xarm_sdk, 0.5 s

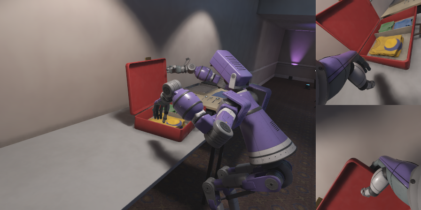R 770 -51 326, 14 99 -7, 97 -15 -17, 50, tips 15 15 124, 21 81 125, 4 79 125, -12 81 122. L 326 465 168, 0 0 -100, -91 41 0, 35, tips 15 -22 124, 21 -71 125, 4 -72 125, -13 -72 122. Base. Camera -375 1321 604, 62 -72 -31, -74 -67 9
right.set_servo_cartesian([769.6, -50.9, 326.1, -112.4, -79.6, 14.0])
right.set_gripper_position(440)
right.move_thumb(15.3, 15.1, 124.3)
right.move_index(20.8, 80.5, 125.2)
right.move_middle(4.1, 79.2, 125.1)
right.move_ring(-12.5, 80.5, 122.0)
left.set_servo_cartesian([326.0, 465.1, 167.6, -179.9, -0.2, -114.3])
left.set_gripper_position(306)
left.move_thumb(15.1, -22.0, 124.2)
left.move_index(20.8, -71.4, 125.4)
left.move_middle(4.3, -71.6, 125.1)
left.move_ring(-12.6, -71.7, 121.6)
base.move(0.0, 0.0, 0.0)

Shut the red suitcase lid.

right.set_servo_cartesian([740.0, -60.7, 331.2, -102.9, -86.8, 11.5])
right.set_gripper_position(450)
right.move_thumb(15.4, 14.0, 124.4)
right.move_index(21.7, 79.2, 126.1)
right.move_middle(4.1, 79.7, 125.1)
right.move_ring(-12.5, 80.3, 122.0)
left.set_servo_cartesian([325.8, 465.0, 167.7, -179.9, -0.2, -114.3])
left.set_gripper_position(304)
left.move_thumb(15.0, -22.1, 124.2)
left.move_middle(4.1, -72.3, 125.0)
base.move(0.0, 0.1, 0.0)
